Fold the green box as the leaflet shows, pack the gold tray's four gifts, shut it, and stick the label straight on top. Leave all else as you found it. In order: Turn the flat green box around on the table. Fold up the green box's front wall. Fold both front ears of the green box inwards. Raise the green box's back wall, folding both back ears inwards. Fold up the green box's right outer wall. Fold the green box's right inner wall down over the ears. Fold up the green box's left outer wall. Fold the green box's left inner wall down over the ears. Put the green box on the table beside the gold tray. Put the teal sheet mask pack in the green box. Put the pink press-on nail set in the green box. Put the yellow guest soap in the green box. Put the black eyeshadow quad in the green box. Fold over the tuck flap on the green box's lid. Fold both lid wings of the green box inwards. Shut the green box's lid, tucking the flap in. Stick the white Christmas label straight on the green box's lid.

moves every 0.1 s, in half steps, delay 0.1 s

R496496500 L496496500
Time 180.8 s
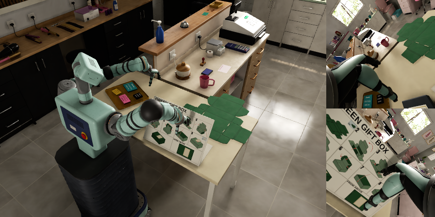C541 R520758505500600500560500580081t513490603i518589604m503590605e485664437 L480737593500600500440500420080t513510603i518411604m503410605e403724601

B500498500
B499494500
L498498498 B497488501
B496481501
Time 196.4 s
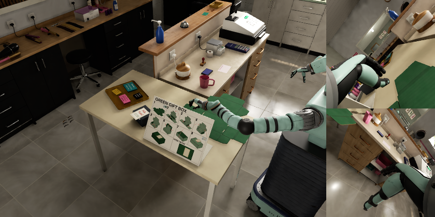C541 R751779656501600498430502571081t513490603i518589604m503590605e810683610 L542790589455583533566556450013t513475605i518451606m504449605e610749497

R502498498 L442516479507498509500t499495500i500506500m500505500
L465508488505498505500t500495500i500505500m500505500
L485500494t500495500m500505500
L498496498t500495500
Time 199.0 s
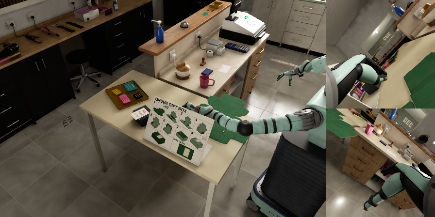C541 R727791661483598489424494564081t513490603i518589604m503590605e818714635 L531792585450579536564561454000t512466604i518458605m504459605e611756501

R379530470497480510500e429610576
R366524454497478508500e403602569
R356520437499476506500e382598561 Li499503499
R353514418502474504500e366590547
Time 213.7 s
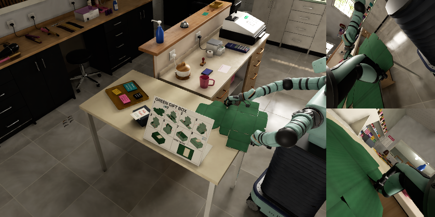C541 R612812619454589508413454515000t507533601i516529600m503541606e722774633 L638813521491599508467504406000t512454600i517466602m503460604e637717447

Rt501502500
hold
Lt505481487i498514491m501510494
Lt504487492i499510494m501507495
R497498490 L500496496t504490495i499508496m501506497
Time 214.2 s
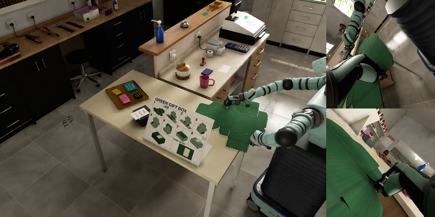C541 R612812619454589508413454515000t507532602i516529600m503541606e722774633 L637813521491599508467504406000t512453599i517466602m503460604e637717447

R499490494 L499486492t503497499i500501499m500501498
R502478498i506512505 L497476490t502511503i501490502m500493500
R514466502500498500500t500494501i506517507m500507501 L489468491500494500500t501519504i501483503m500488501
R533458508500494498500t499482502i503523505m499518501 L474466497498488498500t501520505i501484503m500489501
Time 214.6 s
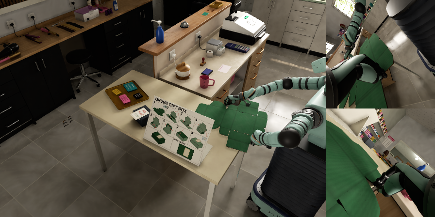C541 R612809618454589507413454515000t508533602i520537604m503542606e722773634 L636810519491599508468504405000t512454599i517464602m503457604e640715445

R560450505500486498500t500476501i502528503m500526501 L450472516498478496500i501483504
R585454498500480496500t502482500i499523500m501518499 L426482531497468494500
R598476489499478494500t503490500i499512498m501510498e572466557 L415488536497464494500t500520506i502484506
R605494482499478494500t502497501i498509498e577474549 L411490534497464494500i502484507
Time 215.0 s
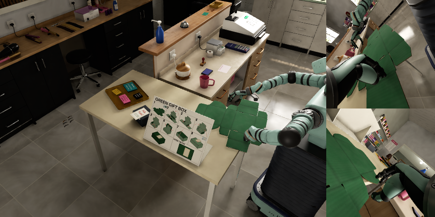C541 R626800619456590503411456505040t509511603i521563608m503565606e732767644 L623805523494600504486503401000t511454598i517463599m503454603e640714446

R609502479500478496500t502499501i498504499e582480542 L412490532497462494500i503484507
R610506477498478496500t501501500i498502499 L414490532499464494500t499520505
R610508477499478494500t501501500 L418490531498468496500i503483507
R609506479499478494500t501501500 L426496529498474498500t498520505i503484507
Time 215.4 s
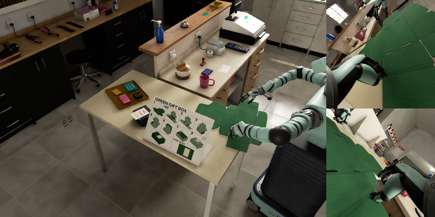C541 R649801614458591496410458490045t511510604i519568606m503567605e750763654 L604804530499600501513501401000t510459599i519458603m503451604e632718451

R609506479499478494500 L445506524498486500500t500509502i501494502
R607510478501478494500 L464514518i499499500
R597514479500480496500t501501500i499499499 L481520508t501501501i499500499
R581522481498484496500 L496524502t501500501i499500499
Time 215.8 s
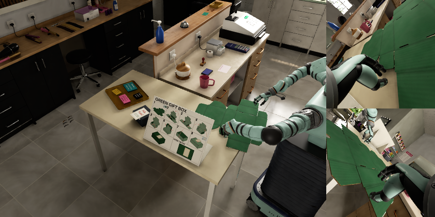C541 R671803610463592491411461476045t511511604i519568606m503568605e768757657 L593806535501600500522500402015t510474603i520447607m503447605e626723457

R552532486t501500501i499500500 L502522498t501500501
R527538491 L502518498t501500501
R513538495 Li499500499
R504532498500498500500 Lt501500500
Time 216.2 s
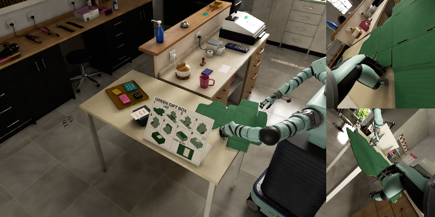C541 R681811607464593488412462472045t512511605i518568605m503568605e777759657 L593810535500600500522500402014t511475604i519448606m503447605e624725459

R500524498 Lt501499500
R500516498 Li499501500
R502508498 Lt502495499i499504499m500502499
Lt502489497i499507498m500503499
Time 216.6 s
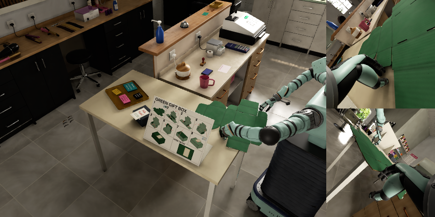C541 R681816607464593488412462471045t512511605i518568605m503568605e778763655 L593810535500600500522500402014t512474604i518448605m503447605e624725459

Lt502488496i499508497m500504498
Lt501492498i500505499
Lt499508503i500494502m500497502
Li501492502
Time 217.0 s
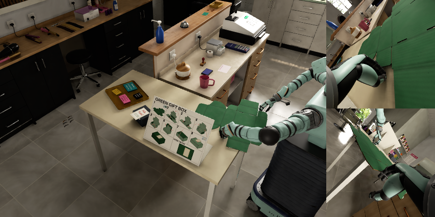C541 R681816607464593488412463471045t512511605i518568605m503568605e778764655 L592811535500600500522500402000t514465601i517455603m503451603e624726459

R500496500 L504498500i500491503
R496496500 L506498501t500506502i500494502m500497501
R492496499 L510498503t500506501i500495501
R490496497 L512498503502500500500
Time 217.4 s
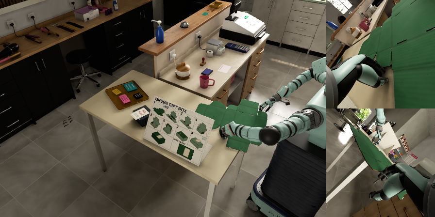C541 R680816607464593488412462471045t512511605i518568605m503568605e777763655 L593810535500600500522500402013t512473605i517448606m503447605e624725458

R486496498500498500500 L514498502m500501500
R484496502500496500500 L512496499
R479496504500494500500 L509496495i501499500
R473496507500492500500m500503501 L503496488t501500500
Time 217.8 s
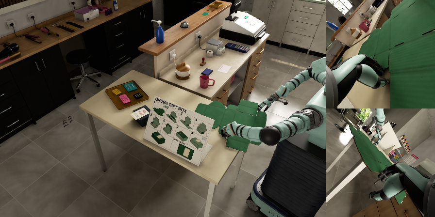C541 R677816608465593487412463470043t512511605i517567605m503565605e774763656 L595810535500600501522501402017t512476605i517446605m503448605e624725458

R469496508500490500500 L500496484t501499500i501499501
R467498510500488500500m500504501 L500496484
R467498510500488500500m501505501 L500498482500498500500t501498500
R469496510500490500500 L500498482t500499500
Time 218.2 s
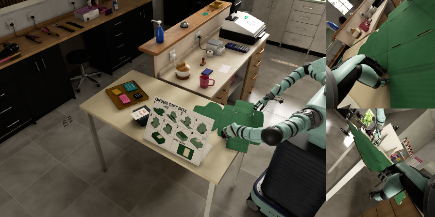C541 R670816610466593484415463463043t512511605i517567605m503566605e765757657 L595810532500600501522501402015t513475605i518447606m503448605e626724456

R469496510502490500500 L500498484
R467496510502488500500m500505501 L498498484
R467496508500488500500 L498498484
R467498508500490500500 L500498484
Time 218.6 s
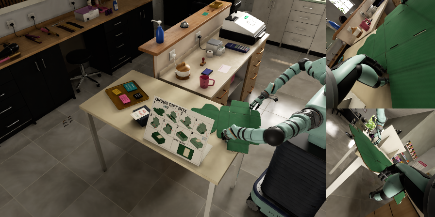C541 R662816612467593482419463456044t512510605i517568605m504567606e754748657 L594810528500600501523501403014t513474605i518448606m503448605e627723455

R471498507500492500500m500505500 L502498486i500497500
R479498506500494500500 L503498490
R490496503500496500500 L503498494
R498496500
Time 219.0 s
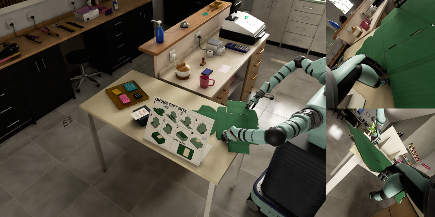C541 R656816614468593480421462452045t512510605i517568605m503568605e744741655 L594810526500600501523501403014t513474605i518448605m503448605e629722454

hold
hold
R506494497 L500488500
R510492499 L500478498i500496501
Rm501500500 L500482498i500499501
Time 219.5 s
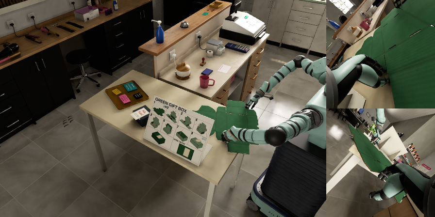C541 R656815614468593480421462451046t512510605i517568605m503571606e743740655 L594809525500600501523501403015t513474605i518446605m503448605e629721453

Rm500497500 Li500502500
hold
hold
Rm500499500
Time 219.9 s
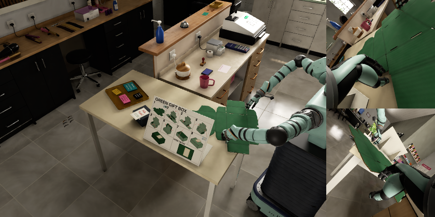C541 R657815614468593480421462451045t512510605i517568605m504569606e743740655 L593808525500600501523501403014t513474605i518447606m503448605e630721453

hold
Le496504502
Le496504502
Le496506502
Le498506500
